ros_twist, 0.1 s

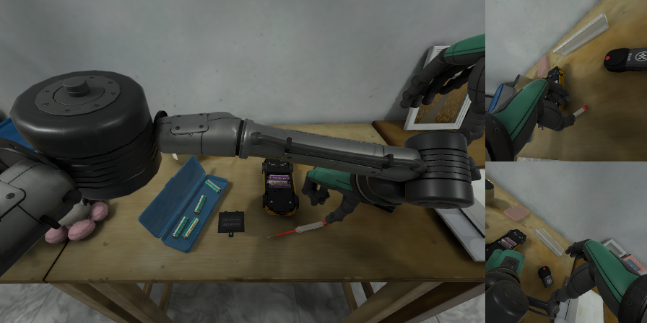R 505 -233 254, 9 0 -100, 99 11 9, 88, tips 15 -5 124, 21 98 125, 4 98 126, -12 99 122, -28 99 105. L 485 -125 65, -6 13 -99, -95 -32 1, 28, tips 15 -26 125, 24 -69 125, 6 -68 125, -10 -40 66, -21 -39 59. Base. Head 5 25. Camera 223 7 417, 74 7 -67, 8 -100 -2

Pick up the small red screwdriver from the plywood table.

right_twist: {linear: {x: 0.000, y: 0.000, z: 0.000}, angular: {x: 0.00, y: 0.00, z: 0.00}}
right_gripper: {position: 0.089}
right_thumb: {thumb_x: 0.000, thumb_y: 0.000, thumb_z: 0.000}
right_index: {index_x: 0.000, index_y: 0.000, index_z: 0.000}
right_middle: {middle_x: 0.000, middle_y: 0.000, middle_z: 0.000}
right_ring: {ring_x: 0.000, ring_y: 0.000, ring_z: 0.000}
right_little: {little_x: 0.000, little_y: 0.000, little_z: 0.000}
left_twist: {linear: {x: 0.007, y: -0.023, z: -0.029}, angular: {x: 0.15, y: 0.06, z: -0.01}}
left_gripper: {position: 0.017}
left_thumb: {thumb_x: 0.000, thumb_y: -0.118, thumb_z: -0.020}
left_index: {index_x: 0.000, index_y: 0.071, index_z: -0.010}
left_middle: {middle_x: 0.000, middle_y: 0.066, middle_z: -0.019}
left_ring: {ring_x: 0.001, ring_y: 0.000, ring_z: -0.021}
left_little: {little_x: 0.000, little_y: 0.000, little_z: 0.000}
cmd_vel: {linear: {x: 0.000, y: 0.000}, angular: {z: 0.00}}
head: {pan: 0.00, tilt: 0.00}
